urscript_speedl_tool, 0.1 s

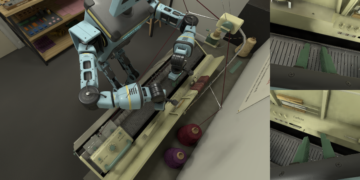R 184 797 345, 35 93 8, -19 15 -97, 26. L 284 819 519, 15 98 -14, -66 0 -75, 25. Base. Camera 1673, 1 87 49, 100 -1 0

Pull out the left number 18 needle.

speedl(in_tool([0.002, -0.076, 0.015, -0.37, -0.08, 0.64]), a=5) # right
rq_move(194) # right
speedl(in_tool([-0.069, 0.004, -0.045, 0.00, 0.00, 0.00]), a=5) # left
rq_move(197) # left
set_base([0.000, 0.000, 0.00])
